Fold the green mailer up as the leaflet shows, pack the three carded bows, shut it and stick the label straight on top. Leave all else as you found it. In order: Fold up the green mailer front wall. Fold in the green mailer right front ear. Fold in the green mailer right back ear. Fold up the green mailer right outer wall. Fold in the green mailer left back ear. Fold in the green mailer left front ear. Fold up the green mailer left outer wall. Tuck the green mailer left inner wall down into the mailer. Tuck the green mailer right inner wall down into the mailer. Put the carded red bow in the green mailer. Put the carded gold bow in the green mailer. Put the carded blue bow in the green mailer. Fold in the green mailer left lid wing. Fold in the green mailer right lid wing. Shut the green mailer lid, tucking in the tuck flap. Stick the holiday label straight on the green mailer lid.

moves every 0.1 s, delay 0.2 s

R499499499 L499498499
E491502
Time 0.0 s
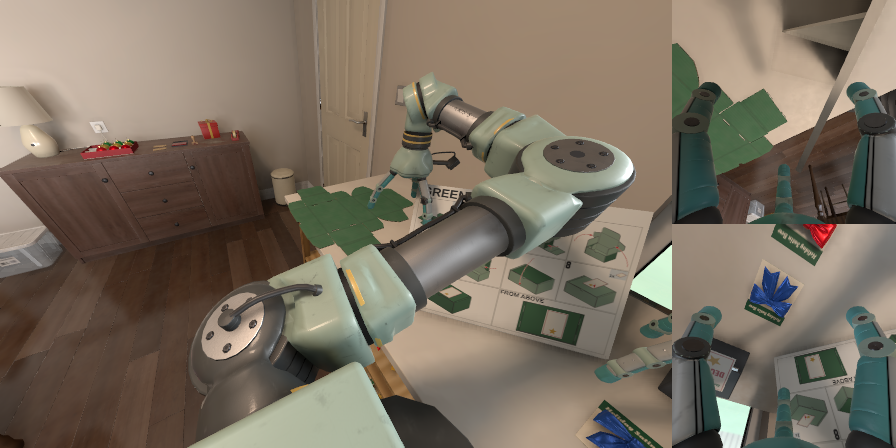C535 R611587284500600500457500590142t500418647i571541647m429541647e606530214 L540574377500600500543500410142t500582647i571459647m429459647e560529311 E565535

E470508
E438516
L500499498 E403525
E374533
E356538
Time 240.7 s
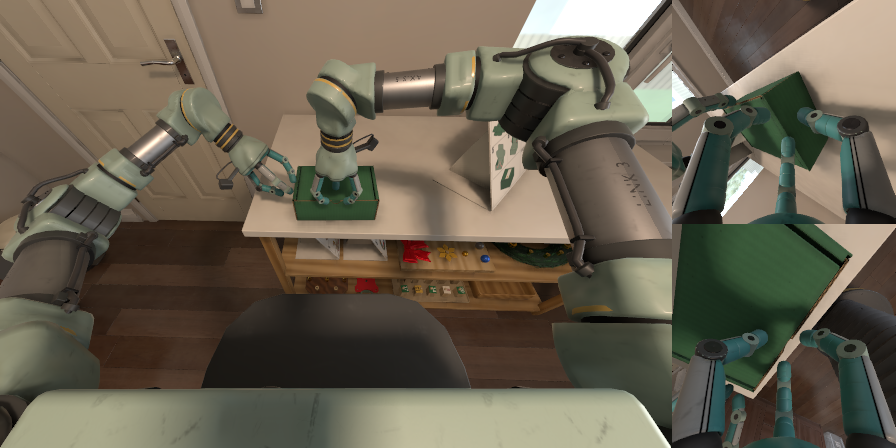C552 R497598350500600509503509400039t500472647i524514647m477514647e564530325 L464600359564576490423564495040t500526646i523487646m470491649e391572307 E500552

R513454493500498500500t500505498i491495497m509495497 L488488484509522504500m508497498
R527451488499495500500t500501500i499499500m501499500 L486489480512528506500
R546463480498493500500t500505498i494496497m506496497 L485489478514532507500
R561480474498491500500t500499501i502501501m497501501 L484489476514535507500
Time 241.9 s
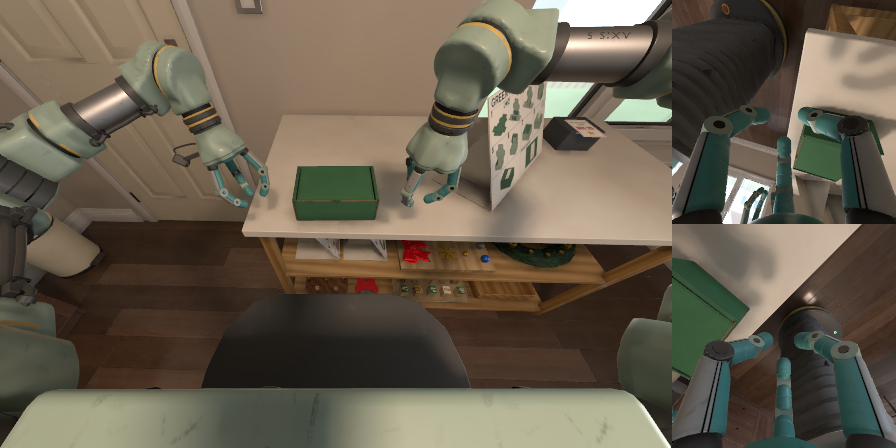C552 R542582333499600503526503404029t500477647i519511646m480511647e604520305 L449590341530593477451536580037t500527647i523487646m476487646e384551304 E500552

R537502483498494499500 L482489474514535507500
R519501490 L481489473514535507500
R506499496 L481489474514535507500
L481490474514535507500
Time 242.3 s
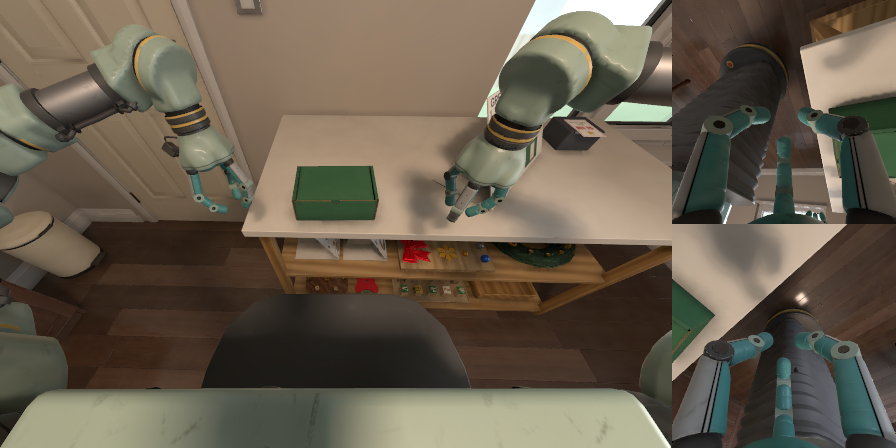C552 R559583326499600500535500406029t500477647i519511646m480511647e620523292 L442587333515598483485519597037t500527647i523487646m476487646e380544301 E500552

L483490476513532507500
L486491479511527506500
L491494485507518504500
L495496492
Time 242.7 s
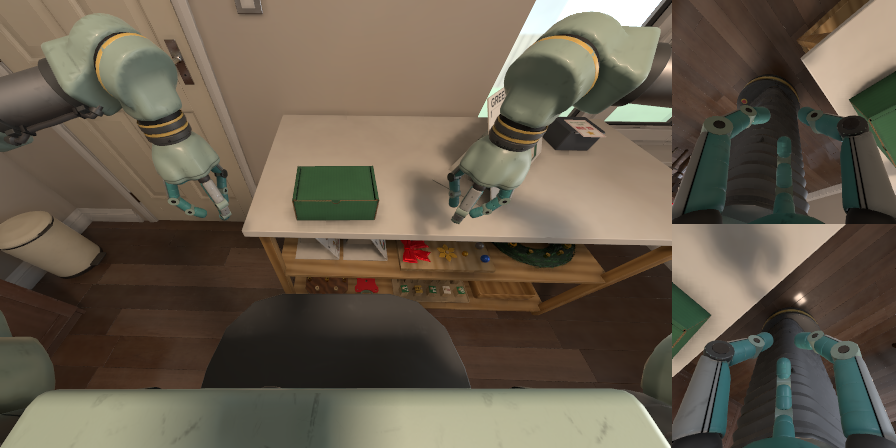C552 R560583325500600500536500407029t500477647i519511646m480511647e621524291 L437584326503600496521504598037t500527647i523487646m476487646e376538295 E500552

hold
L500499499500501500500
L500499499
hold
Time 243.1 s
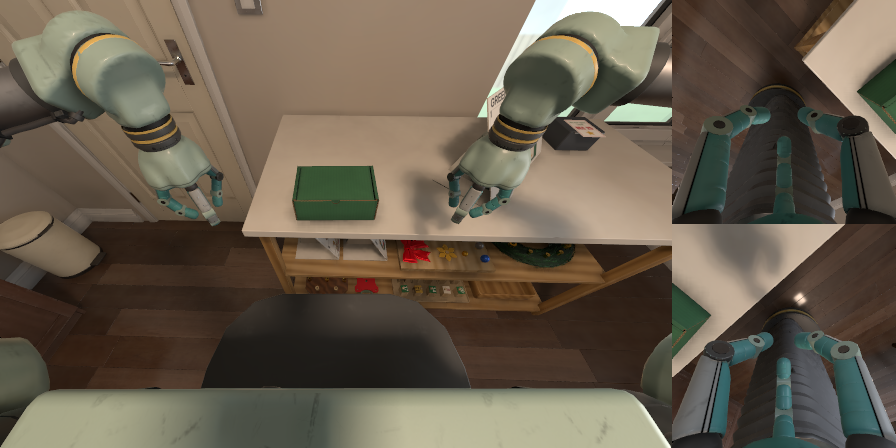C552 R560583325500600500536500407029t500477647i519511646m480511647e621524291 L435583323500600500532500595037t500527647i523487646m476487646e374536292 E500552

B500498501
B500491503
B501480505
B501469508
B501459511
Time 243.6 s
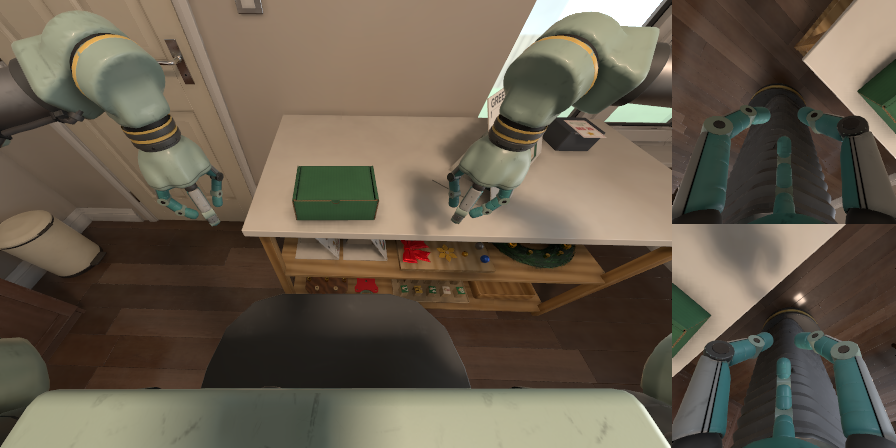C552 R560583325500600500536500407029t500477647i519511646m480511647e622524291 L435583323500600500533500595037t500527647i523487646m476487646e375536291 E500552

B502450514
B502442516
B502436517
B503432518
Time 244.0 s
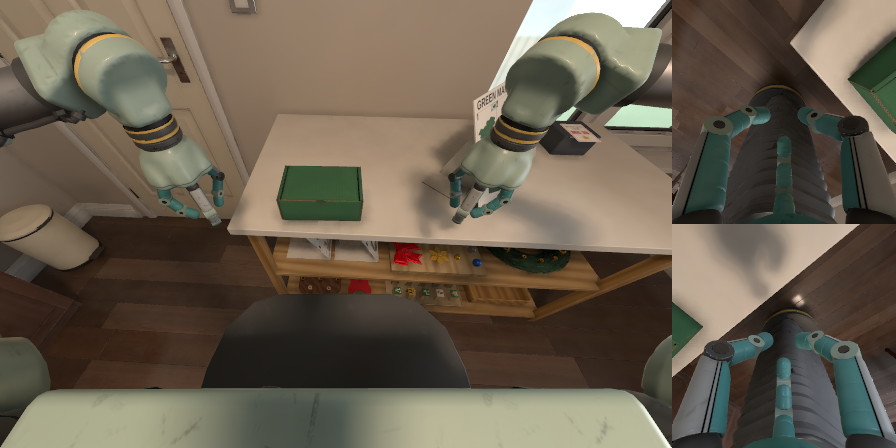C552 R560583325500600500536500407029t500477647i519511646m480511647e622524291 L436583323500600500533500595037t500527647i523487646m476487646e375536292 E500552

B503430519
B503429520
B503429520
B503431519
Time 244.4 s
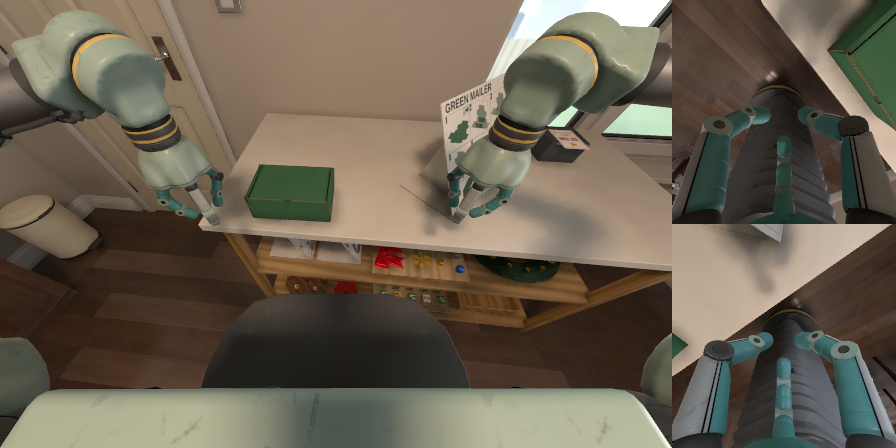C552 R560583325500600500536500407029t500477647i519511646m480511647e621524291 L435583323500600500533500595037t500527647i523487646m476487646e374536292 E500552

B503436517
B502442516
B502449514
B502458512
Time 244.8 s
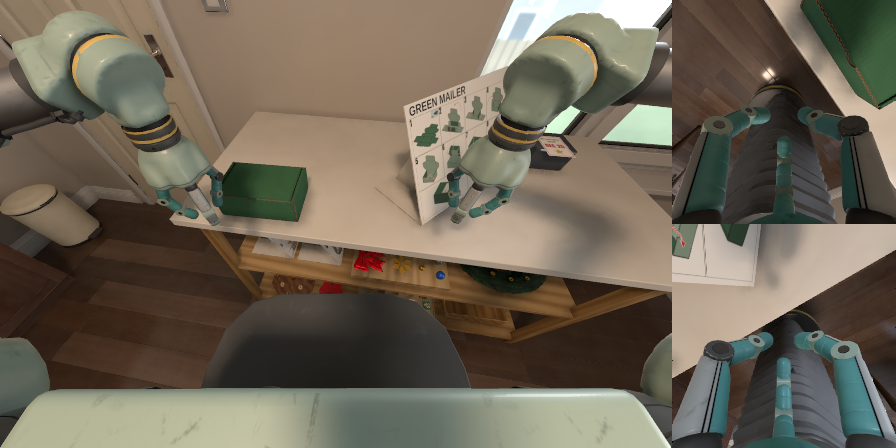C552 R559583325500600500536500407029t500477647i519511646m480511647e620524291 L435583323500600500533500595037t500527647i523487646m476487646e373536292 E500552

B501468509
B500478506
B500488503
hold
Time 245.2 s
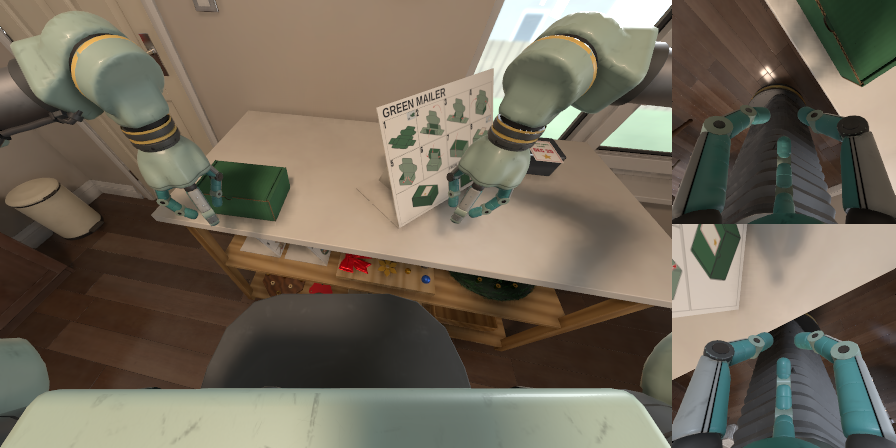C552 R559584325500600500536500407029t500477647i519511646m480511647e619524291 L434583323500600500533500595037t500527647i523487646m476487646e372536291 E500552

hold
hold
hold
hold
